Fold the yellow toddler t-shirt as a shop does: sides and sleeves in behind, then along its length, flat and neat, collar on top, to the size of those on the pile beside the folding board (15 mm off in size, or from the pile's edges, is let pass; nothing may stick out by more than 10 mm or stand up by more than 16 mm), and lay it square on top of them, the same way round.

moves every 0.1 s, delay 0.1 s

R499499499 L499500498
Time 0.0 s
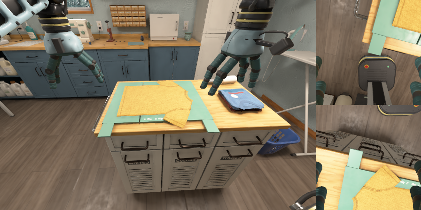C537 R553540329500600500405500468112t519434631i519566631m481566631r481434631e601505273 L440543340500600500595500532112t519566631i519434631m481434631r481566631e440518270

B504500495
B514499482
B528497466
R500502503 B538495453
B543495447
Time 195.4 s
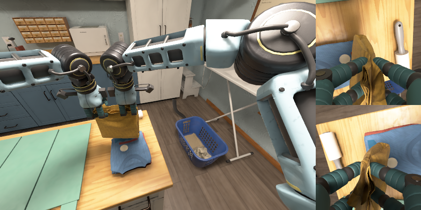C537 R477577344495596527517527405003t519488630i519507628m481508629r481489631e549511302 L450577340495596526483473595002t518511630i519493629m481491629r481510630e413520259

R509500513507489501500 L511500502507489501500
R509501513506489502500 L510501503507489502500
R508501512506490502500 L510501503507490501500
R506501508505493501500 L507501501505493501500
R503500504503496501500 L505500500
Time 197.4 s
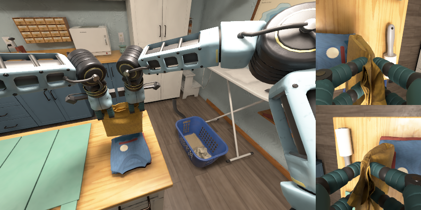C537 R480578351487593535531537413003t519488630i519507628m481507629r481489631e557511302 L454578342488593535468463587002t518511630i519493629m481491629r481510630e418517260

R500502502502500500500 L499502502502500501500
R499504505504499501500 L498504505504500502500
R498506508505499502500 L498507507505500502500
R498507508506499502500 L498508508506500502500
R498508508506500502500 L498509507506500502500
R498509506505500502500 L498509506505500502500
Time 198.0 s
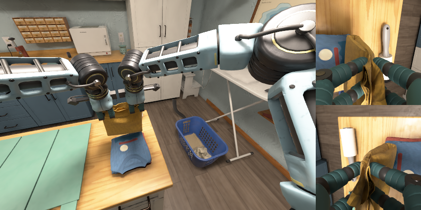C537 R479580354485591540531542415002t519488630i519507628m481507629r481489631e556512303 L454580344485591540469458585002t518512630i519493629m481491629r481510630e418517260

R499510505505500502500e500507506 L499509505505499502500
R499510503505500502500e502509507 L499509504505499502500
R500511502504500501500e502510508 L500510502
R500512501504499501500e502509507 L500511501504500501500
R500513501504499501500e501509507 L500513500504500501500
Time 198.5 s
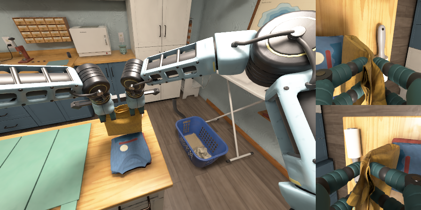C537 R478584356483588545530548418002t519488630i519507628m481507629r481489631e556513304 L453584347483588545469452582002t518512630i519493629m481491629r481510630e419518261

R500514500e501510507 L499514500504500501500
R500514499503500501500e500509506 L499514499503500501500
R500513499503500501500 L500514499503500501500
R500512499503500501500 L500512499503500501500
R500511499503500501500e500507505 L500511499503500501500
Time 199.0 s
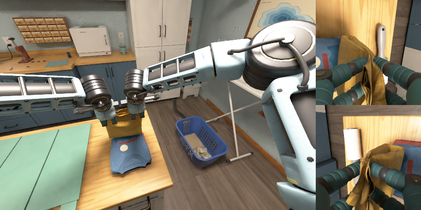C537 R478589356482585549530552420002t519488630i519507628m481507629r481489631e557516306 L453589347482585549470448580002t518512630i519493629m481491629r481511630e419519262

R501509497504500501500e503507505 L501509497503500501500
R502506495504500502500e505506505 L502507494504500501500
R503505490504500502500e505502502 L503505490505500502500
R504503486505500502500 L504503486505500502500
R505503483505500502500 L505502483505500502500e503491495
